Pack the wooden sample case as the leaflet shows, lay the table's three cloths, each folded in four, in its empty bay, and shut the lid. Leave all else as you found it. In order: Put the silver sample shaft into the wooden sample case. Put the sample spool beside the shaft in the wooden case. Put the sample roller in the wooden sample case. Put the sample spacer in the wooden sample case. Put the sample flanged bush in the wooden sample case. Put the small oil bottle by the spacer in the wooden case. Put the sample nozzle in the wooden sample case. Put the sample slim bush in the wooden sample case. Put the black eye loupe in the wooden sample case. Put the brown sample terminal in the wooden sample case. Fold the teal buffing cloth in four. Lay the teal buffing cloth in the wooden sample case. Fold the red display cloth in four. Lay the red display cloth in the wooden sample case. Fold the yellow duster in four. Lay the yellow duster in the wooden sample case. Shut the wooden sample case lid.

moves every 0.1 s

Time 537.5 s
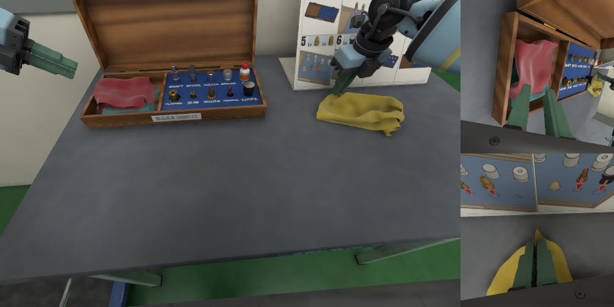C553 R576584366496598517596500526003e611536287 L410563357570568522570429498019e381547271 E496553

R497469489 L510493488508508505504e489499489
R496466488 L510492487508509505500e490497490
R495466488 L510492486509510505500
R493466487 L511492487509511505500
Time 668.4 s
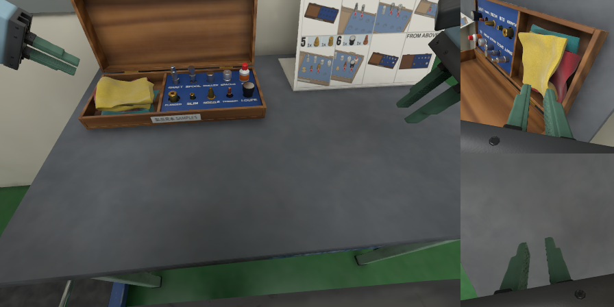C553 R576558312490598517495482598022e637529256 L412561357568570521429571494018e380539270 E496553

L499495501497498511500
L499493501496498513500
L499492500496498514500
L499492501496498515503
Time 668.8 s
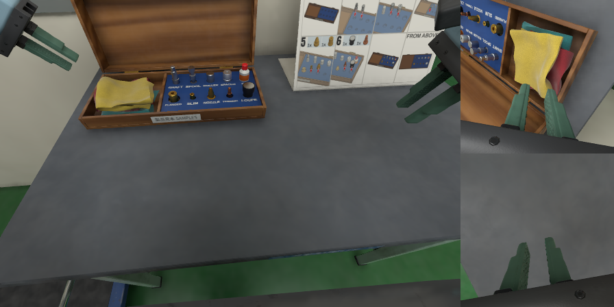C553 R576558312490598517495482598022e637529256 L412558357553583518418555488021e383533273 E496553

L498492500496498515500
L498492500495498515500
L498492501495498514500
L498492501496498514500
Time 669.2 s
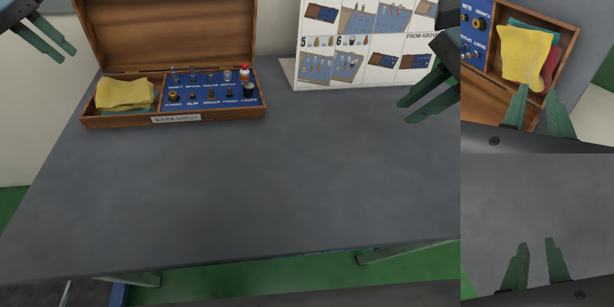C553 R576558312490598517495482598022e637529257 L411555357533593514408535482024e389526276 E496553

L498493500497498512500
L498494500497499510503
L499496501498499507500
L500497500499500505500
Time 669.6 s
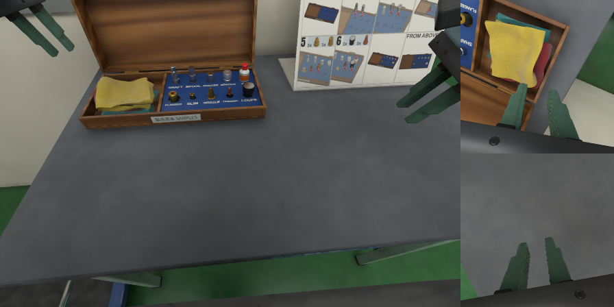C553 R576558312490598517495482598022e637529256 L411552357519598510404520479027e394522279 E496553

hold
hold
hold
L502499501501498499500
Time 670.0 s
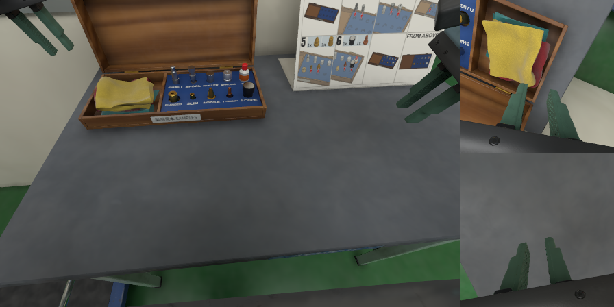C553 R576558312490598517495482598022e637529256 L411552357516598510404518479027e395522279 E496553

L505497502502496497500
L509495503503495496500
L512493505505493495500e494497496
L516491506507491493500
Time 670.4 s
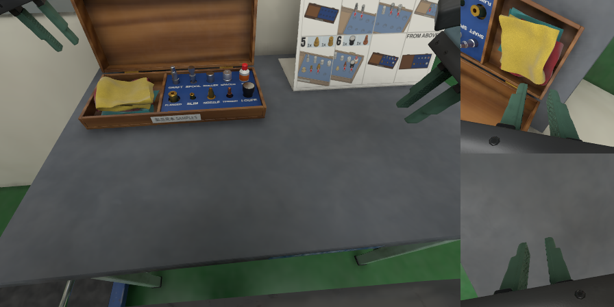C553 R576558312490598517495482598022e637529256 L414550359521597516407524473027e393521278 E496553

L519488507508489491500
L520488508509488490500
L521487508510488490500
L521486508510488490500
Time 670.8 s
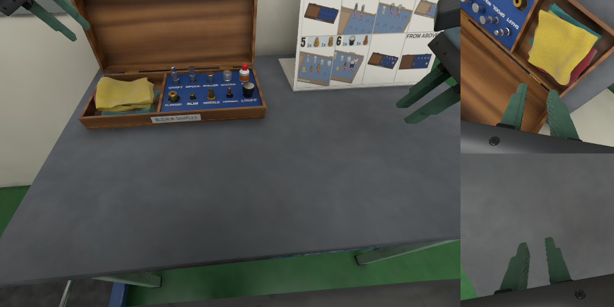C553 R576558312490598517495482598022e637529256 L424544362530589535419543461027e388522274 E496553

L521486508509487490500
L521486508509487490500
L520486508510488490500
L520486507510488490500
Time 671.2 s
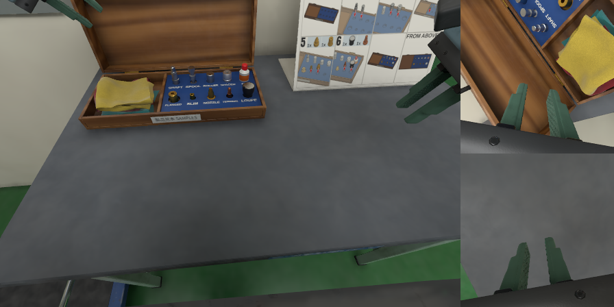C553 R576558312490598517495482598022e637529256 L432538366534578553434560454027e385523272 E496553

L520486507509487491500
L520486508509487491500
L519485508510488490500
L519486508510488490500e499497498
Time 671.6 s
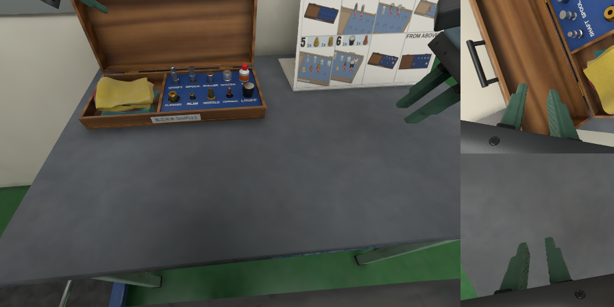C553 R576558312490598517495482598022e637529256 L441532369533565569453574453027e384523271 E496553

L519486508509487490500
L519487510509488490500
L519489513510488490500
L518491516510487490500
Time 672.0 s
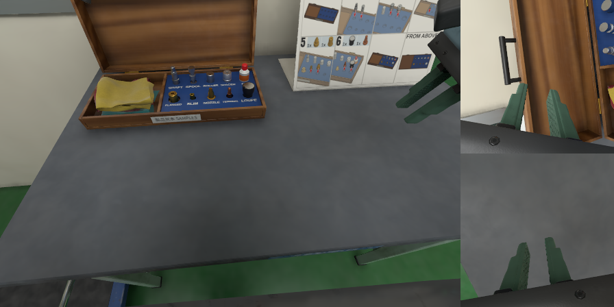C553 R576558312490598517495482598022e637529257 L449526374527550583473586457027e386522272 E496553

L518492519509487490500
L518493520509488490500
L518493520510488491500
L516493520510487491500
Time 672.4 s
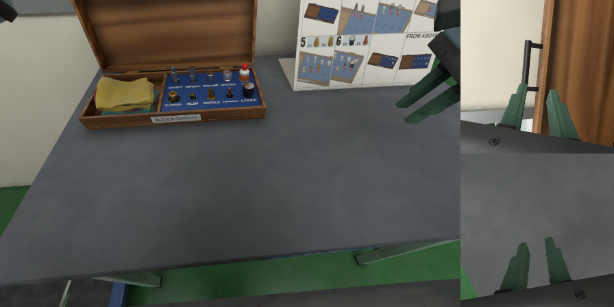C553 R576558312490598517495482598022e637529257 L456523381518536591491593465027e393524278 E496553

L515494520509488491500
L511498521506493494500
L506503522502497498500e519502511
L502505520e514499507
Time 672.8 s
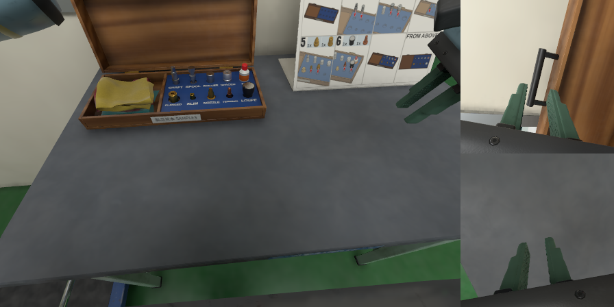C553 R576558312490598517495482598022e637529256 L461523391510527596503596472027e403526284 E496553

L502504514
L501502507
hold
hold
hold
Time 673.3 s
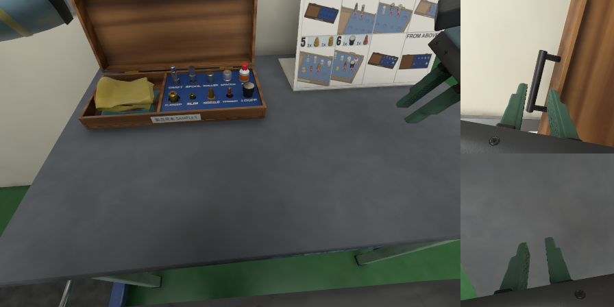C553 R576558312490598517495482598022e637529256 L461524394510527596503596472027e406526286 E496553

L500500502
L500500504
L500501506
L499501507
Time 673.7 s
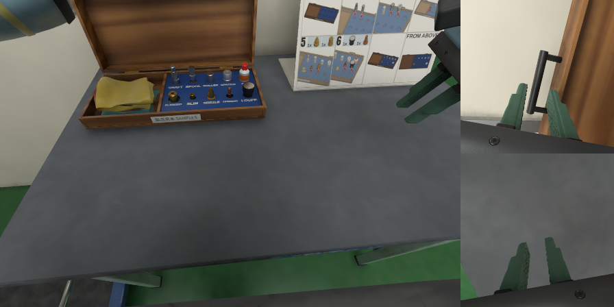C553 R576558312490598517495482598022e637529256 L461524395510527596502596472027e407526286 E496553

L499502510
L501502512501500500500
L501503513
L501504513
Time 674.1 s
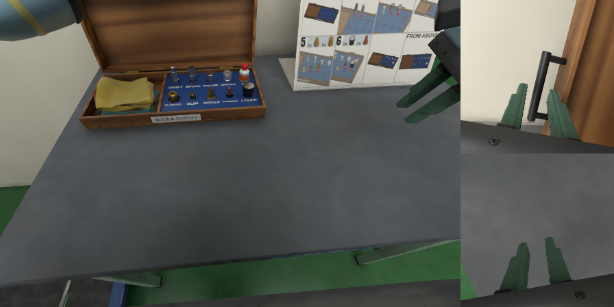C553 R576558312490598517495482598022e637529256 L461524400510527596503596473027e410527288 E496553

L501504512
L501504512
L501503510
L501503508
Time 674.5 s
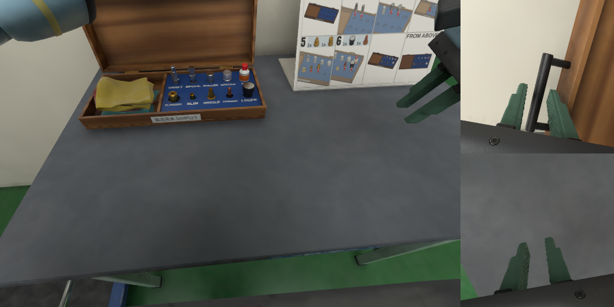C553 R576558312490598517495482598022e637529256 L461526406510527596503596473027e415528289 E496553

L501501506
L500501504
L500500502
hold
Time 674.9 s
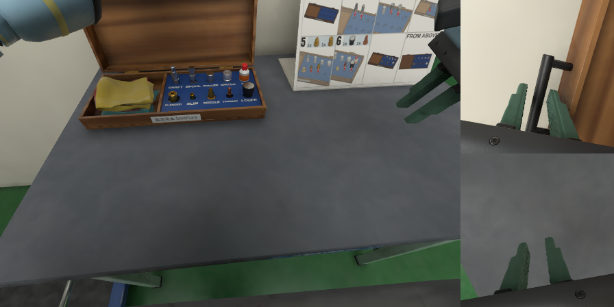C553 R576558312490598517495482598022e637529256 L462527407510527596503596473027e417528290 E496553

hold
L501500500500500500497
hold
L500500500
L499500500500500500497
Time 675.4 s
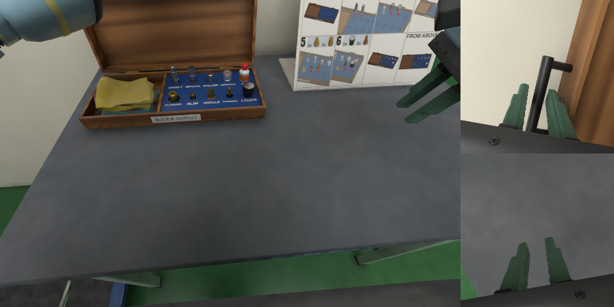C553 R576558312490598517495482598022e637529256 L462527407510527596503596473024e418528290 E496553

hold
L500500500500500500497
hold
L500500500500500500497
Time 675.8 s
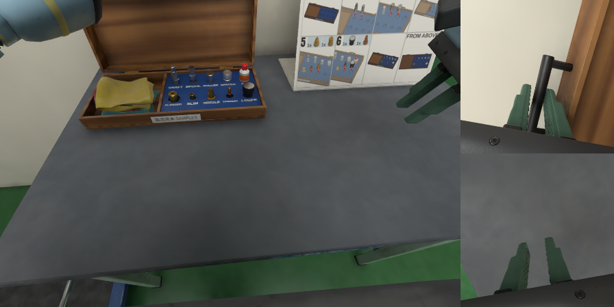C553 R576558312490598517495482598022e637529256 L462527407510527596502596473018e418528290 E496553

hold
L500499500500500500497
hold
L500498501500500500497
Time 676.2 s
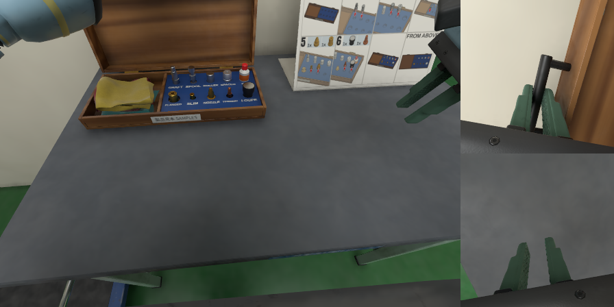C553 R576558312490598517495482598022e637529256 L462527407510527596502596472014e418528290 E496553

hold
hold
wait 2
L500497499
L500497497
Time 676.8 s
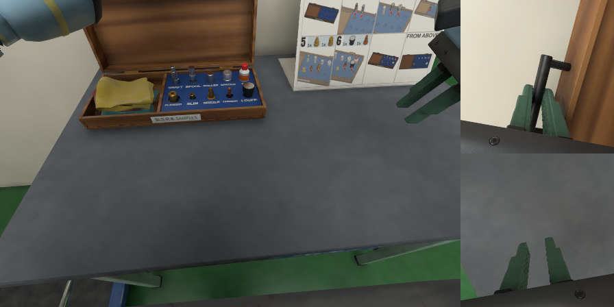C553 R576558312490598517495482598022e637529256 L462527407510528596503596472014e418528290 E496553

L501496494
L501496490
L501496487500500500500
L501497486499500500500
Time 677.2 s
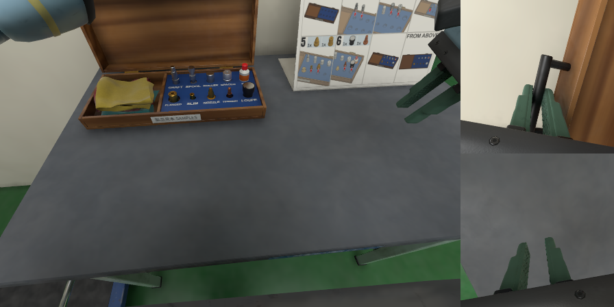C553 R576558312490598517495482598022e637529256 L462526403510527596502596472014e414527289 E496553

L501497484
L501498481499500500500
L501498479498500500500
L501499479
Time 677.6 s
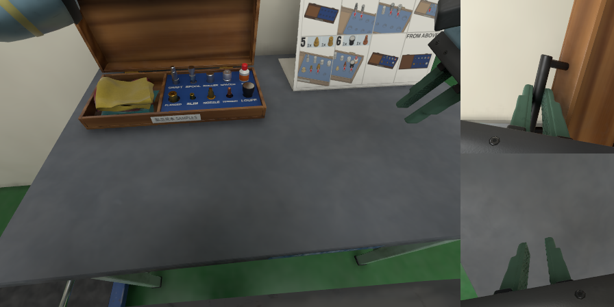C553 R576558312490598517495482598022e637529256 L463525395510529595503596471014e408526287 E496553

L501501480498500500500
L501502480
L501503480498500500500e488497495
L501504480498500500500e489497494
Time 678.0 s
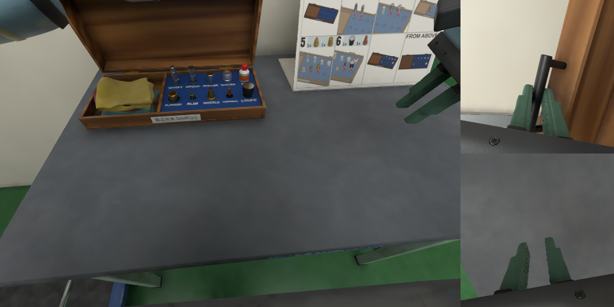C553 R576558312490598517495482598022e637529257 L464525386510530595503595470014e403526284 E496553

L501506480497500500500e489499494
L501507480e489500494
L501508480497500500500e490499494
L500509481497500500500
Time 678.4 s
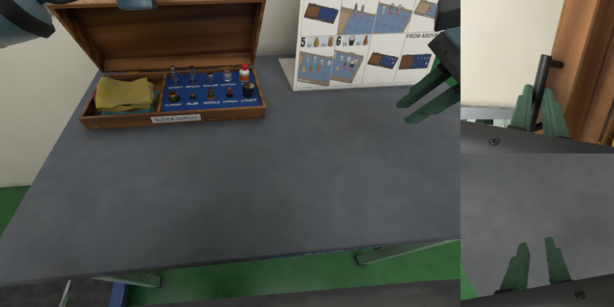C553 R576558312490598517495482598022e637529257 L464525378510531594503595468014e398525282 E496553

L500510482
L500511482497499500500
L500513482
L500513483497500500500
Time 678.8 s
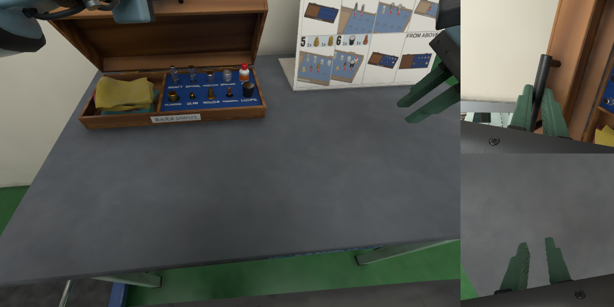C553 R576558312490598517495482598022e637529257 L465528368510533594503594467014e394526280 E496553

L500514484497500500500
L500515484496500500500
L500516484
L500516485497500500500
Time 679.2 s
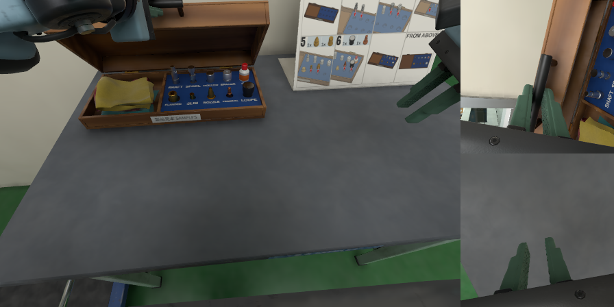C553 R576558312490598517495482598022e637529257 L466533360511535593503593464014e391527278 E496553

L500517486
L500518487497499500500e495501497
L500518487
L500518488497499500500
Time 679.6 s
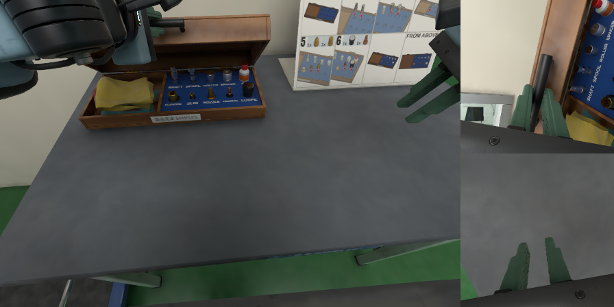C553 R576558312490598517495482598022e637529257 L466538353510537592503593463014e389528277 E496553

L499518489497500500500
L499518490
L499517491498499500500
L499516493
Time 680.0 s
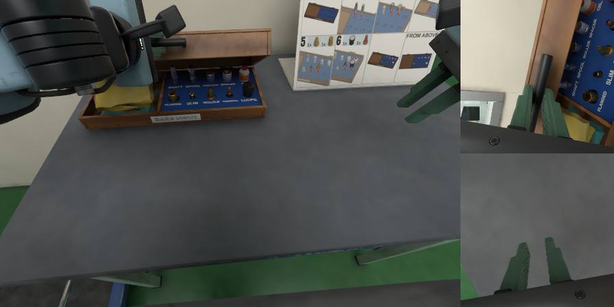C553 R576558312490598517495482598022e637529257 L467544348510538592504592461014e388531276 E496553

L499514496498500500500
L499511497498500500500
L499509499
L499507501
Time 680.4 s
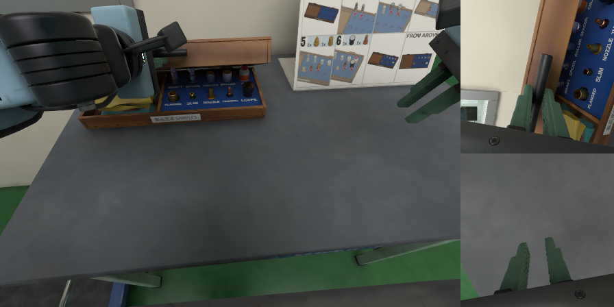C553 R576558312490598517495482598022e637529257 L467547345511539591504592460014e387532276 E496553

L498505502
hold
hold
L498504502
L499505501
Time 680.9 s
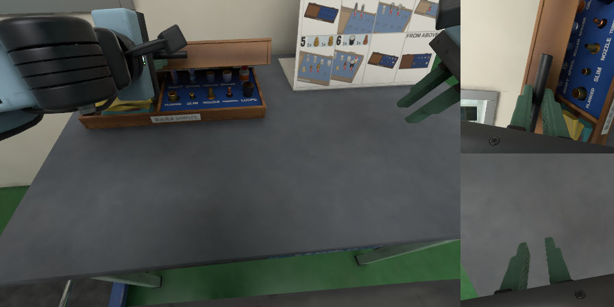C553 R576558312490598517495482598022e637529257 L467548345511540591504592460014e387533276 E496553

L499507499498499501500
L499508497
L499510495
L499511493499500500500
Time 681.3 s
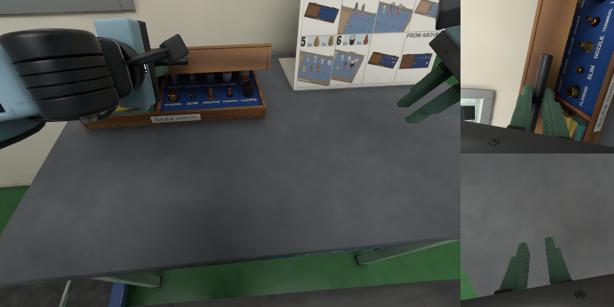C553 R576558312490598517495482598022e637529256 L467551343510541591504591459014e387534275 E496553

L499514491
L499515490498500500500
L499516491
L499517492e501506500
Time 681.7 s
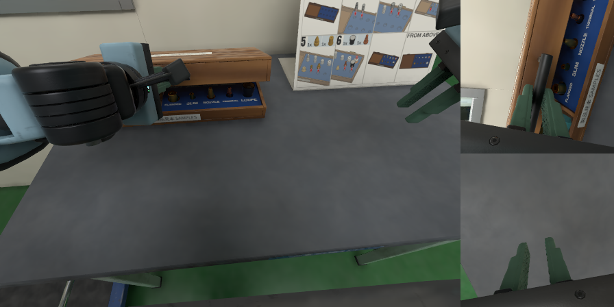C553 R576558312490598517495482598022e637529256 L467556339511542590504590457014e386537275 E496553

L499517492499499501500e499505500
L499517493498499501500e499506500
L499516494e499507500
L499514495499500500500e501507500
